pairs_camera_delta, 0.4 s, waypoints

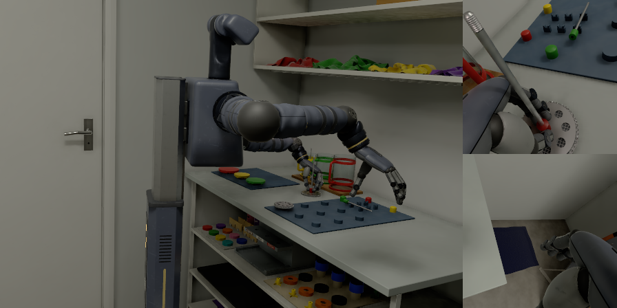R 382 110 1278, -6 98 18, 95 11 -28, 96, tips 15 -12 123, 21 106 124, 4 106 125, -13 107 122, -28 104 102. L 360 157 2181, -15 98 -14, -95 -11 28, 10, tips 16 -35 124, 25 -59 125, 7 -61 125, -10 -43 56, -22 -42 51. Base. Camera 565, 5 -98 -19

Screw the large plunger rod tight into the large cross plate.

R: position x=+0 y=+0 z=+0 | L: position x=-1 y=+1 z=+0 rotation rx=+1.3 ry=-24.6 rz=-4.4 grip=+18 thumb thumb_x=+0 thumb_y=+10 thumb_z=+0 index index_x=+0 index_y=-9 index_z=+0 middle middle_x=-1 middle_y=-9 middle_z=+0 ring ring_x=+0 ring_y=+1 ring_z=+4 little little_x=+0 little_y=+1 little_z=+3
